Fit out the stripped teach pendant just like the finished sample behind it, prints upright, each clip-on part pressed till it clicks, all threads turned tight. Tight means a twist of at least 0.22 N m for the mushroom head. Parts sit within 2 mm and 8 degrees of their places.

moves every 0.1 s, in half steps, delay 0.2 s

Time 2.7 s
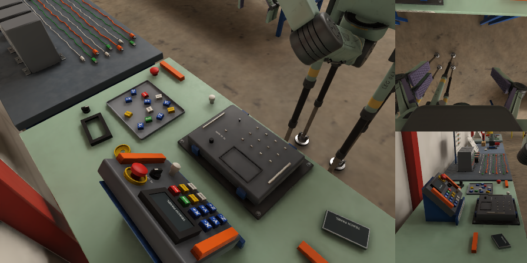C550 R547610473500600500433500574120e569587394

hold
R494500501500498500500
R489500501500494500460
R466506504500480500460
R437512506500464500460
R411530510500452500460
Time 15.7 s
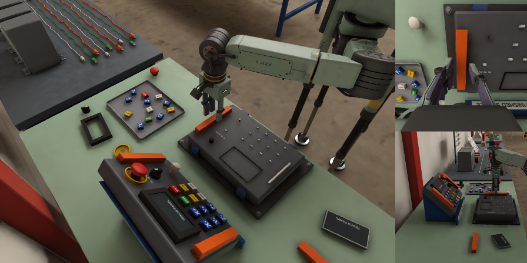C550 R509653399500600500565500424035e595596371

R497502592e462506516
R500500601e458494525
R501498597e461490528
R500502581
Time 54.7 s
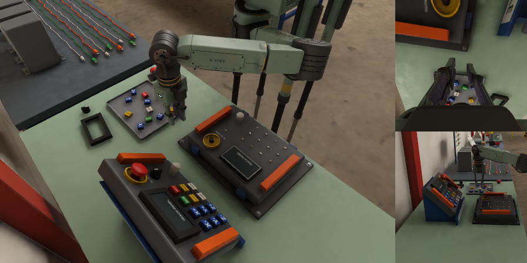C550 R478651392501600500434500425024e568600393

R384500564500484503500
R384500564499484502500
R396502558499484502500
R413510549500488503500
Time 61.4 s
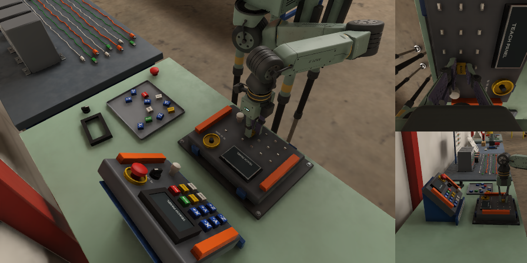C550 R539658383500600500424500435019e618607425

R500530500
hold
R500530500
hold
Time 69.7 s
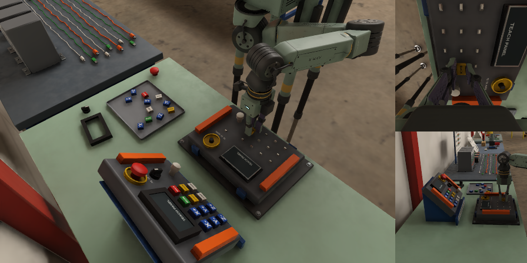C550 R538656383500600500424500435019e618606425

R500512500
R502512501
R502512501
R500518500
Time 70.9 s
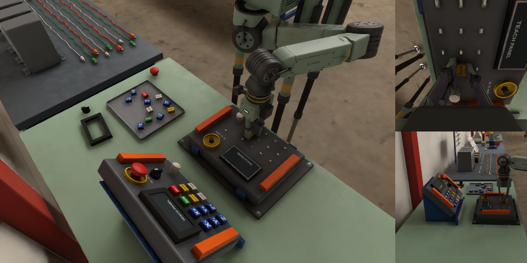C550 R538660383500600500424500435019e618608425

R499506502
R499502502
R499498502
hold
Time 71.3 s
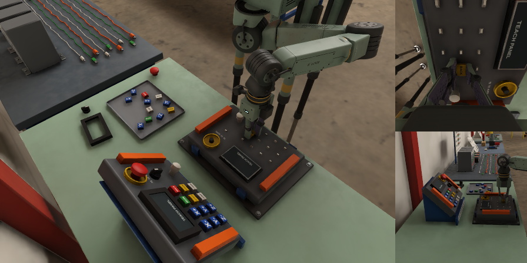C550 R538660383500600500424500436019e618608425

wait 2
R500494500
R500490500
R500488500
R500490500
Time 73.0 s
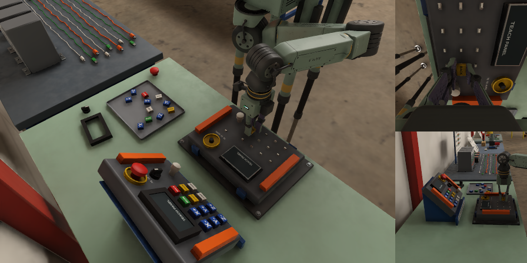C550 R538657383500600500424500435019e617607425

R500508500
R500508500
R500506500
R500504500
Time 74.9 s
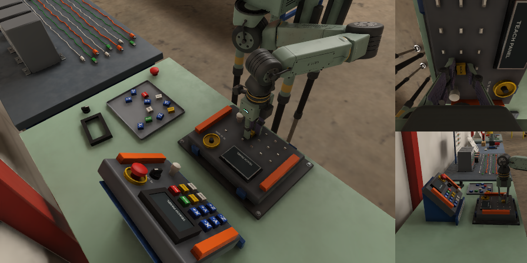C550 R538659383500600500424500435024e618608425

hold
hold
R500500500499498502476
hold
R500498503500500500500
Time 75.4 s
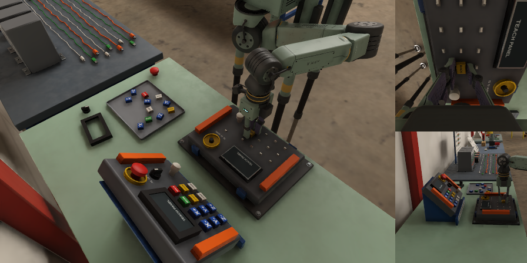C550 R538659384500600500424500435024e618608425

hold
R500500500
hold
hold
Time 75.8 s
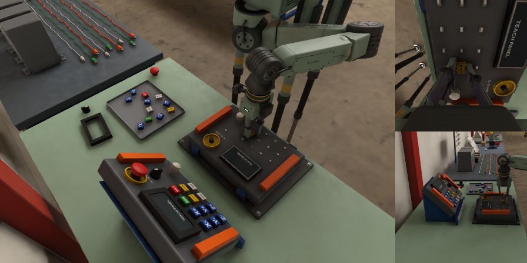C550 R538659384500600500424500435019e618608425

hold
R500506500
R500510500
R500514500
R500516500
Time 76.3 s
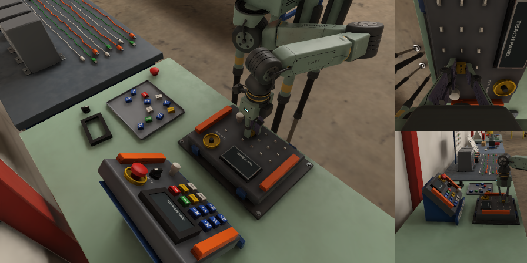C550 R538659384500600500424500435019e618608425

R500516500
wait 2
R500506500
R499498502
R499496502
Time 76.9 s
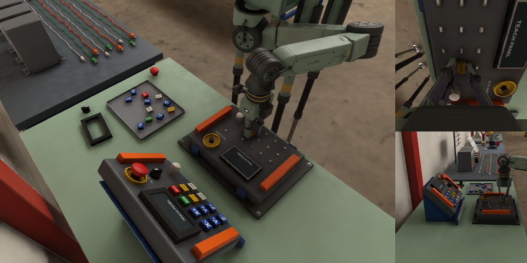C550 R538660384499600499424499435019e618608425

hold
hold
R500498500
R500502500500500500510
R500502500500500500504
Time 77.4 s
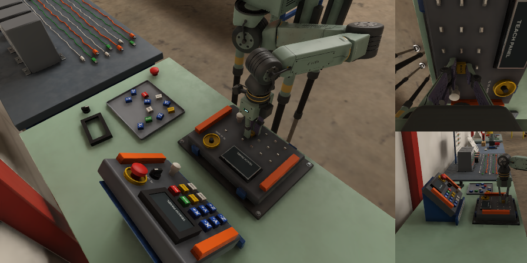C550 R538660384500600500424500435019e618608425

hold
R500500500
hold
hold
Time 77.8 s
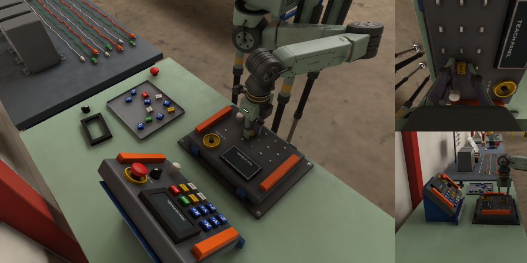C550 R538660384500600500424499435023e618608425

R500480500
R499460502500500500504
R494446505e490466503
R481446511
R455462528
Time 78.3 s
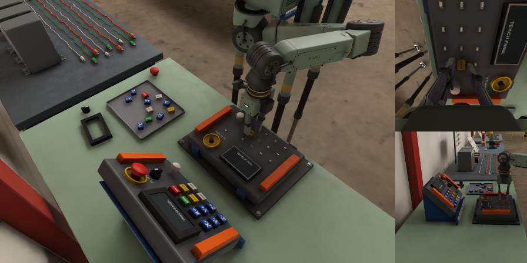C550 R538654384499600500424499435026e618606425

R429484546500502500500
R408496560
R397500567
R393500569502502501500e422484434
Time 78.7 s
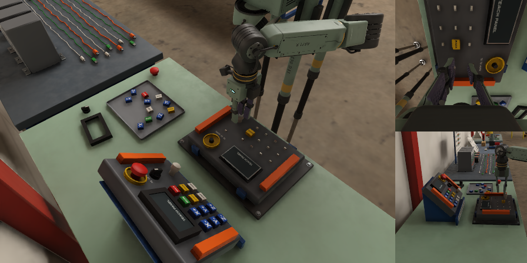C550 R529647390500600499424499435027e612599422

R389500571e407492427
R393500569502502501500e395504426
R392500570e385500433
R389500571502502501500e372508436
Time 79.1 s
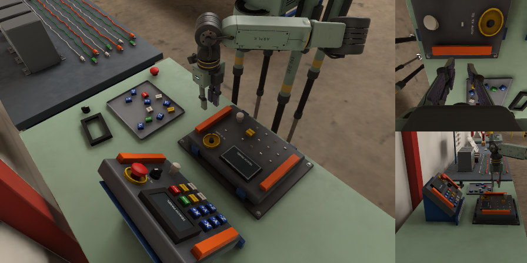C550 R503647406500600500423500436027e595594408

R389500571e364504450
R390500569500502503500e361514460
R392500570e360512475
R389500571502502501500
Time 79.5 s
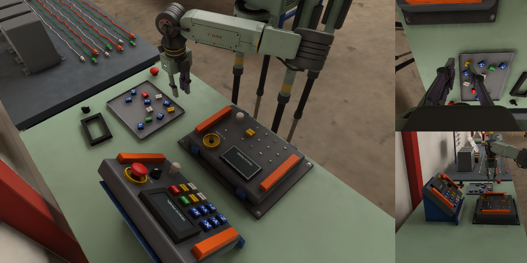C550 R479647422501600500422501437027e567594395

R394502567500502500500e365502504
R405514560499502502500e377524505
R417530552500502503500e399526510
R438548538
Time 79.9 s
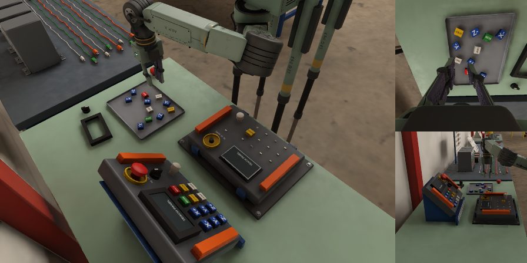C550 R455647437501600500421501438027e536595392

R463558522
R483558509
R494548501
R498530499
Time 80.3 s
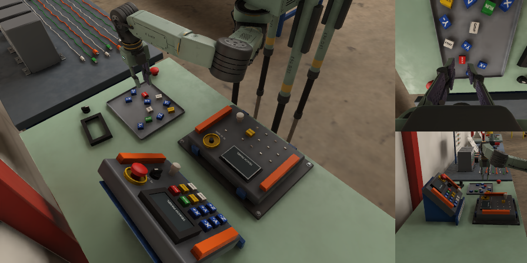C550 R444656444501600500421501439027e519600394

R501516498
hold
hold
hold
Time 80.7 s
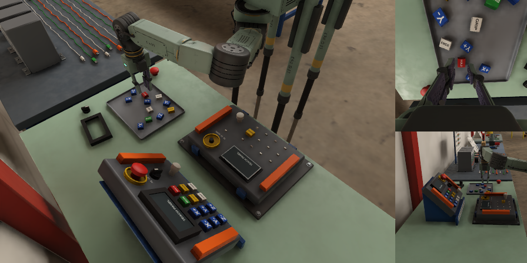C550 R443664444500600500421500439027e518603393

R500510500
R498522499
R498526499
R500522500
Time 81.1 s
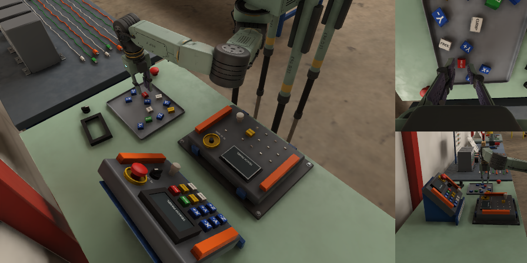C550 R443665444500600500421500439027e518604393

R500516500
R500514500
R500510500
R500506500500500500473
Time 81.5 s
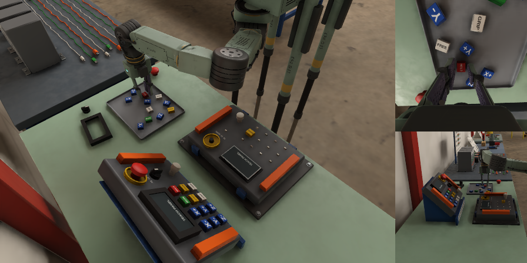C550 R443669444500600500421500439027e518606393

hold
hold
R500498500
hold
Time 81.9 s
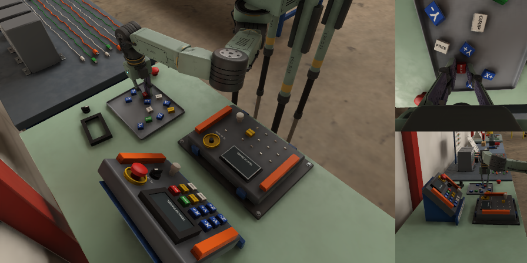C550 R443671444500600500421500439020e518607393

hold
hold
hold
hold
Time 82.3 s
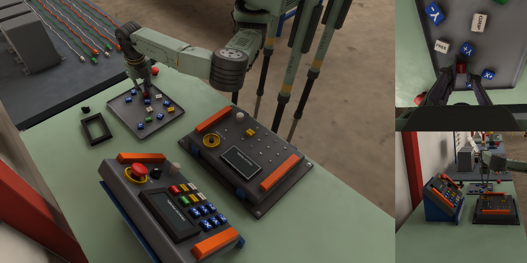C550 R443670444500600500421500439019e518607393

R506482495
R517458488
R542434469
R566424448
R587436434
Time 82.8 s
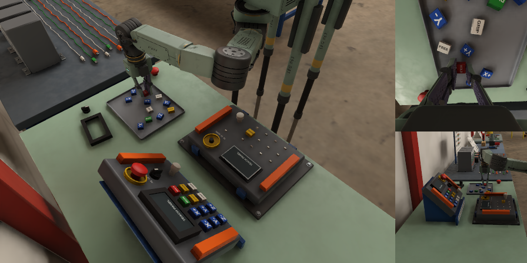C550 R445666443500600500421500439019e520605392

R598456427500498497500
R602478422
R602494422500498497500
R602502422
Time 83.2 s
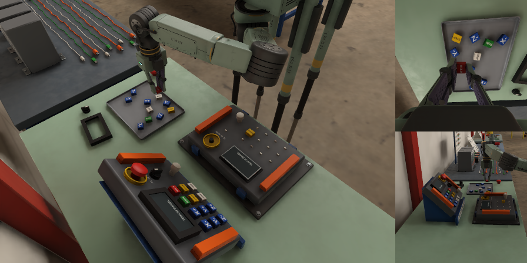C550 R462652430499600500421499438019e544601390

R602502422501498498500
R604502422e627504538
R603502423500498497500e620498548
R603500423498498499500e611490559
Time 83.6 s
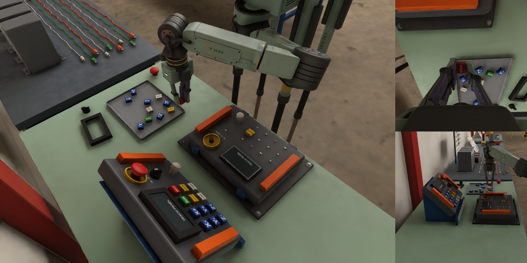C550 R485652413499600501422500437019e571607392

R603502420498498499500e602496562
R603500420e585508556
R599500425501498498500e573502557
R589502432e557486554
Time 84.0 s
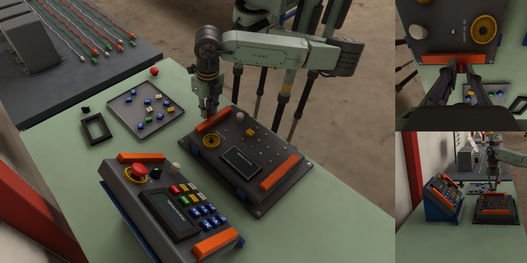C550 R507652396499600500423500436019e596606404

R576502442498498499500e541494542
R553500458
R532502475
R514508488
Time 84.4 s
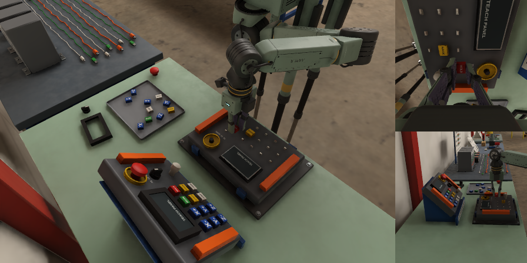C550 R527652381499600501424500436019e609606415

R505514496
R500518500
R500518500
R498512499
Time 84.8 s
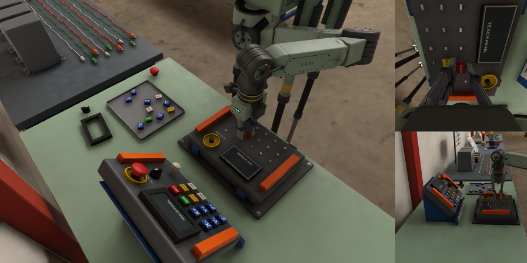C550 R531653378500600500424500435019e611608417

R498506499
R500504500
hold
hold
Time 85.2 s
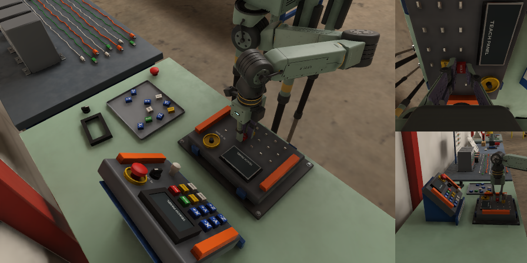C550 R531656378500600500424500435019e612609416

hold
R500502500
R502506501500498500500
R502508501
R501510498
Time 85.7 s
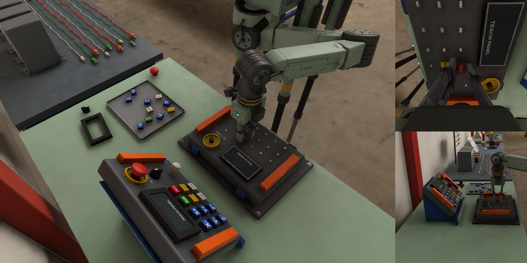C550 R531657378500600500424500435019e612609416

R500512500
R500514500
R500514500
R500518500
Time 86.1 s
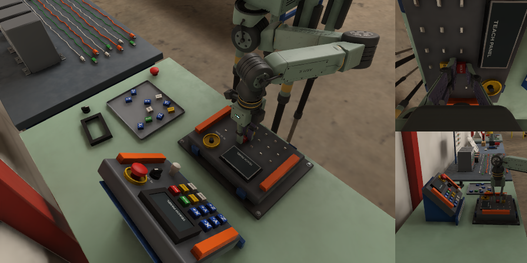C550 R531659378500600500424500435019e612610417

R500520500
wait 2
R500508500
R500498500
R500496500
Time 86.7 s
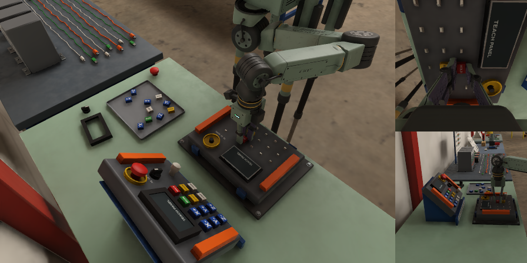C550 R531659378500600500424500435019e612611416

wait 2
R500500500
R500502500500500500510
R500502500500500500504
hold
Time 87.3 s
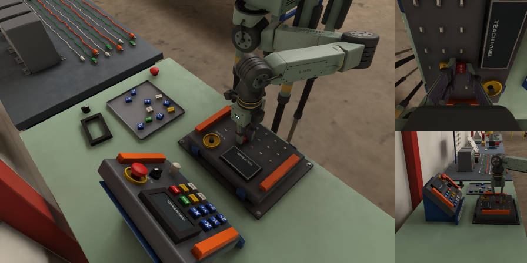C550 R531659378500600500424500435019e612610416

hold
hold
hold
R500482500
R499464502500502500503
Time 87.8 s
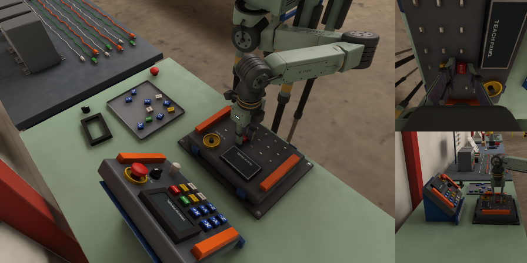C550 R531659378500600500424500435023e612611416

R494458505500506500500
R485466513500512500500
R461480533500530500500
R438494553500550500500
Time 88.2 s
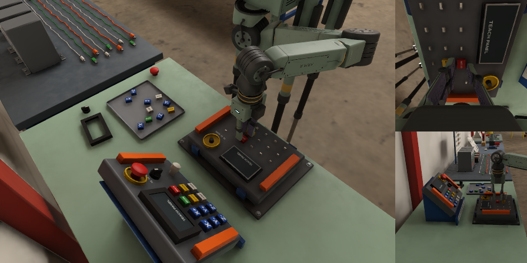C550 R531653378500600500423500436026e611608416

R416500572500564500500
R407500577500572500500
R402500583502576501500
R403500582502576501500
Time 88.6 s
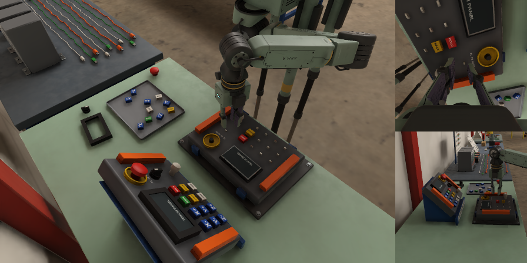C550 R521651387500600500409500459026e604607410

R401500585502578501500e399494444
R401500585500578500500
R402500583502578501500
R402500583502578501500
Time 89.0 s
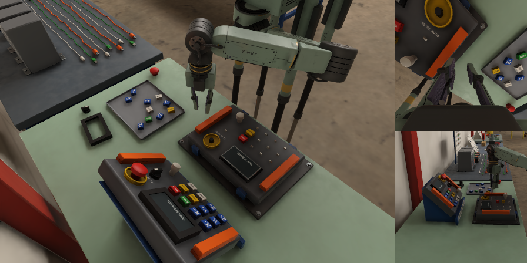C550 R497650407500600500403500523026e585606397

R403500582502574501500
R403500582500574503500
R413504572500566503500
R425510563502558501500
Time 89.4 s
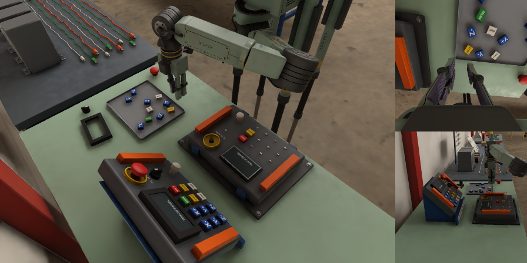C550 R475650425501600500432500573026e556606389

R447530545502540501500
R466550527500526503500e459520501
R484554511499512502500
R496544502
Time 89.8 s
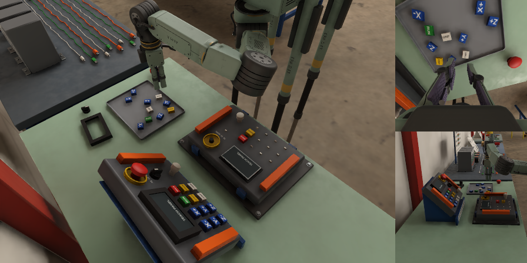C550 R459653439500600500468500595026e533608389

R500530500502500501500
R500514500
hold
hold
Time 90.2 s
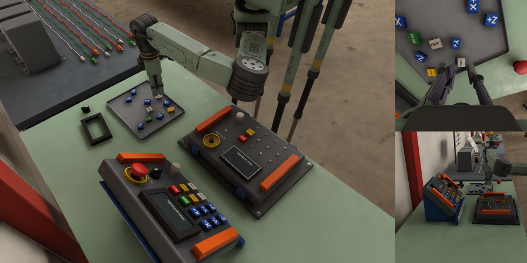C550 R457663441500600500474500596026e530612388

R501500498
hold
hold
hold
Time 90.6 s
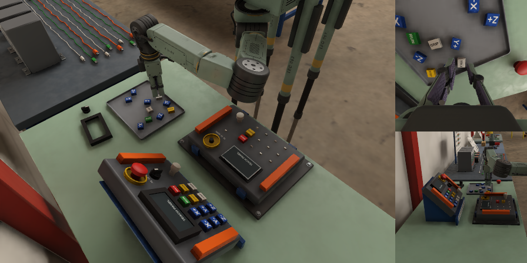C550 R458664441500600500473500596026e530612388

R498512499
R498522499
R499524502
R499520502
R500518500
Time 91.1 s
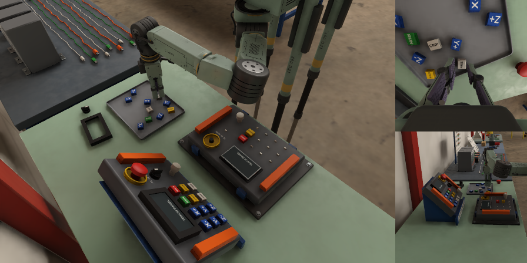C550 R457666440500600500473500596026e530613388

R501516498
R501510498
R500506500
hold
